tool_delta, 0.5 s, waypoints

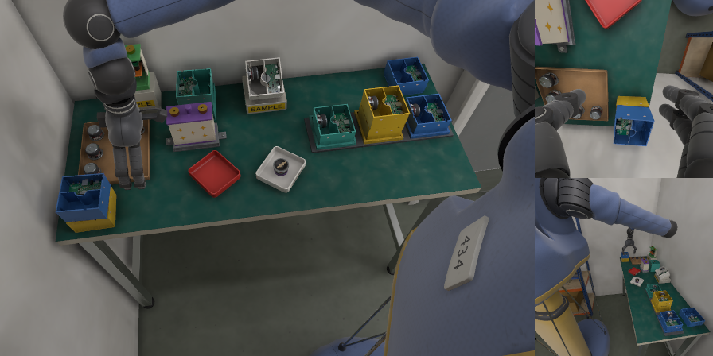R -316 801 548, -13 99 -1, 13 0 -99, 112, tips 0 -68 177, 15 66 178, -15 66 178. Base. Camera 980, -1 85 52, 100 1 0

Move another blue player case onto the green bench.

R365530529501496500501t500500500i500501500m500500500 B500500500
